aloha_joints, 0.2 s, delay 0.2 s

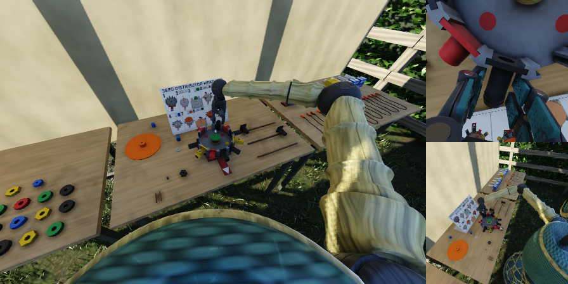R joints 95 31 76 89 95 78 -111, 821 -84 904, 0 0 -100, 21 98 0, 39. Torso joints 645. Base. Head -4 48. Camera 129 -6 1492, 67 -4 -74, -6 -100 0
[1.665, 0.540, 1.320, 1.553, 1.655, 1.369, -1.937, 0.34, 0.645, 0.000, 0.000, 0.000, -0.064, 0.838]

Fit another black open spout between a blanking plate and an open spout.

[1.671, 0.543, 1.322, 1.557, 1.659, 1.373, -1.935, 0.36, 0.645, 0.000, 0.000, 0.000, -0.064, 0.838]
